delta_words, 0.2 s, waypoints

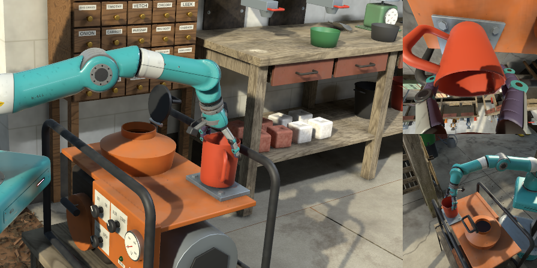R 93 578 1504, 26 92 30, -70 -4 71, 94, tips 0 -55 123, 10 52 124, -10 54 125. Camera 700, 2 34 94, 100 -7 0

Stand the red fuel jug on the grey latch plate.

R right 1 down 6 tipaway 0 close 15t500519503i500469501m500483503
